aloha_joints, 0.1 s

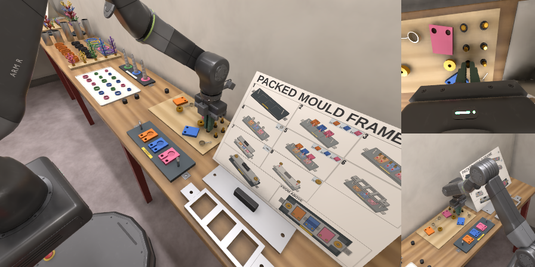R joints 13 54 73 0 54 -5, 609 -191 34, 0 0 -100, -15 -99 0, 8. Torso joints 437. Camera 193 -479 482, 57 44 -69, 63 -78 2
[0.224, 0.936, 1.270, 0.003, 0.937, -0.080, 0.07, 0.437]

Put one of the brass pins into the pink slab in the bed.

[0.223, 0.928, 1.268, 0.003, 0.947, -0.079, 0.00, 0.437]
